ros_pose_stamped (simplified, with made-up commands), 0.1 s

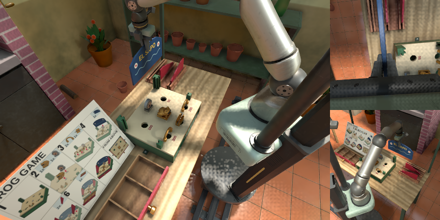R 541 352 294, 10 -14 -98, -82 -57 0, 8. Base. Camera -174 614 752, 56 -28 -78, -46 -89 -1
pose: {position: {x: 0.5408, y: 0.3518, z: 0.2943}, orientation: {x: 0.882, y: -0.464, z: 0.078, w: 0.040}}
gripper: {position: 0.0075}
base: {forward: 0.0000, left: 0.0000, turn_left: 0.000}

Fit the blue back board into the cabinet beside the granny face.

pose: {position: {x: 0.4880, y: 0.3925, z: 0.2974}, orientation: {x: 0.882, y: -0.463, z: 0.076, w: 0.040}}
gripper: {position: 0.0004}
